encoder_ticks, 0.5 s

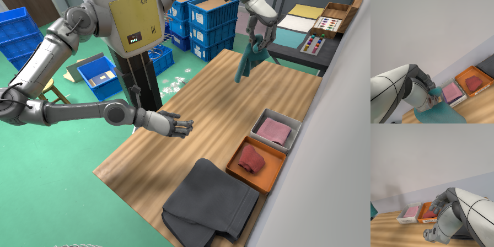R joints 37 70 -58 126 34 -20 101, 583 -140 1065, -2 81 -59, 100 7 5, 48, tips 13 19 134, 25 83 135, 7 83 135, -11 83 132. L joints 120 70 -110 129 72 -68 101, 613 195 1233, 0 0 -100, -97 -24 0, 5, tips 17 -42 133, 25 -62 135, 6 -65 136, -12 -60 132. Torso joints 803. Base. Camera 955 -396 1601, -51 36 -78, 64 76 -7
2470,2850,1390,3477,2432,1823,3192,48,13,19,134,25,83,135,7,83,135,-11,83,132,3417,2840,797,3515,2868,1276,3200,5,17,-42,133,25,-62,135,6,-65,136,-12,-60,132,803,0,0,2048

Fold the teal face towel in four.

2426,2815,1430,3466,2432,1845,3231,49,14,19,134,25,83,135,7,83,135,-11,83,132,3439,2770,815,3491,2905,1261,3236,0,18,-55,128,23,-55,132,6,-58,133,-12,-59,131,803,0,0,2048
